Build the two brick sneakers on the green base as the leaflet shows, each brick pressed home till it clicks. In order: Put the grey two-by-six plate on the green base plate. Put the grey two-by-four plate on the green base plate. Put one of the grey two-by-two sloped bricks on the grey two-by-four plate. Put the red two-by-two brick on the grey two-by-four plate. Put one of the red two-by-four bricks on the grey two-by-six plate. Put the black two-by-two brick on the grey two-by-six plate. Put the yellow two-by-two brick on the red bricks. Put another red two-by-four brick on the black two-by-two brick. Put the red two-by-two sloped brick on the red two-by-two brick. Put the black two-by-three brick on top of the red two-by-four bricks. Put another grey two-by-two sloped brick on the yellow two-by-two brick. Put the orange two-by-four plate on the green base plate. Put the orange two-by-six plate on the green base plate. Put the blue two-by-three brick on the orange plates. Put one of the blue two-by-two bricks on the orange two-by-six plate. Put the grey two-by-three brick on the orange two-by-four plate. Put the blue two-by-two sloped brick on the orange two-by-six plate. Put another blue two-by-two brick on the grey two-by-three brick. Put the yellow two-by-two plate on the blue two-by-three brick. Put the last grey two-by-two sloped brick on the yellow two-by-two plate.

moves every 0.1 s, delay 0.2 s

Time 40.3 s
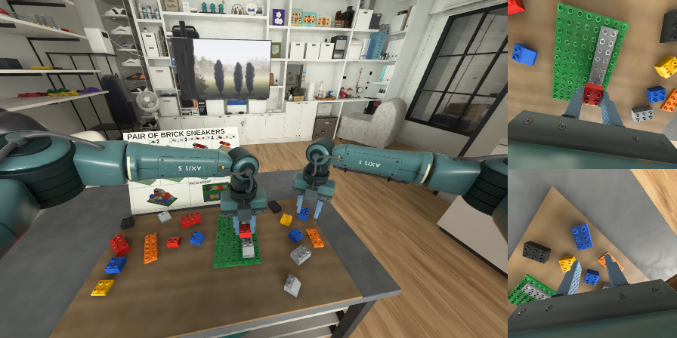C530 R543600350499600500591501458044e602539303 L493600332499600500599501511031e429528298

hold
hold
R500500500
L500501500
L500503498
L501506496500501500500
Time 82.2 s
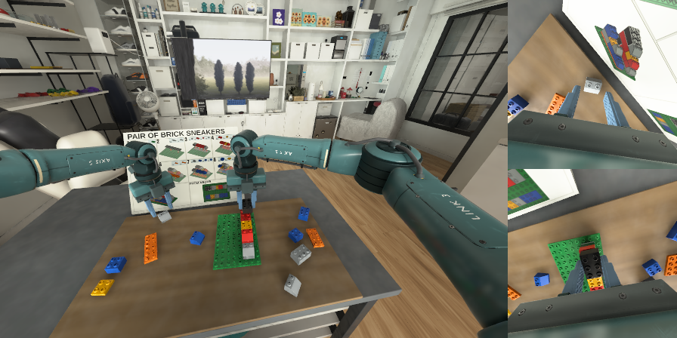C530 R493596352500600501599500514030e561538318 L420604356499600500569501572044e400530286

hold
hold
R500503499
R499507499500499500500
R500506501
R501502503
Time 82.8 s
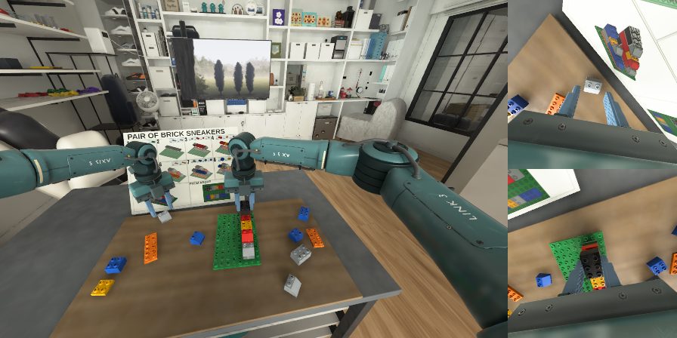C530 R492597351499600501599500513030e560538318 L420604356499600500569501572044e400530286

R500502502
R498501499
R499505499
R500509499
R501512500
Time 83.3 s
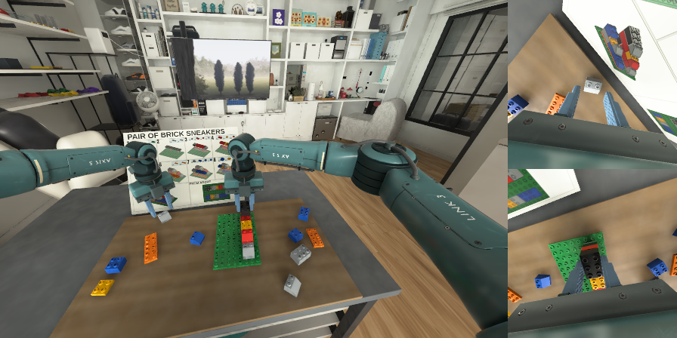C530 R491598352500600501599500513030e559538318 L420604356499600500569501572044e400530286

R501515500
R501514499
hold
hold
R500507499499500500514 L499512501
R500501500 L499522501
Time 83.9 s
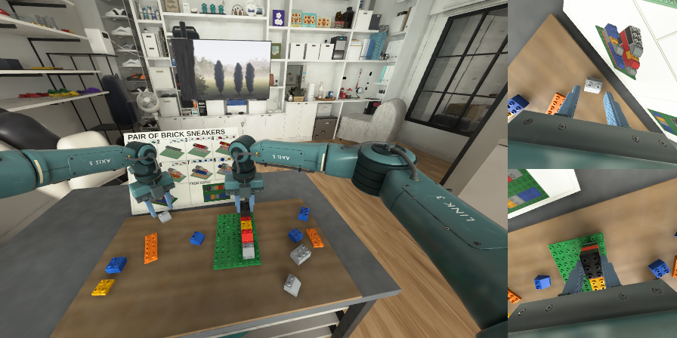C530 R492599352499600501599501513030e559539319 L420604356499600500569501572044e400530287

R500498501 L499521501
L500511500500500500460
L500505500500500501460
R500500500 L500502500500500501460
hold
